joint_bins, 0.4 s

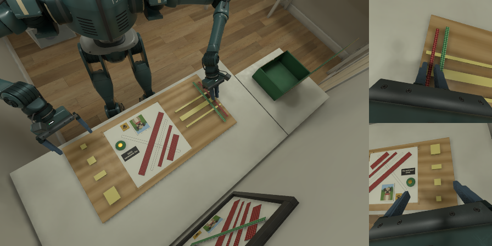R joints 78 70 -79 122 -113 61 35, 489 -244 156, 55 22 -81, 37 -93 0, 110. L joints 68 85 -91 117 -135 51 65, 449 421 45, 54 14 -83, 24 -97 0, 18. Torso joints 363. Base. Camera 753 -11 802, -27 26 -93, 39 91 15

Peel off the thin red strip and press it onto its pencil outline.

128 128 128 128 128 128 128 254 123 125 126 125 121 124 134 42 128 128 128 128
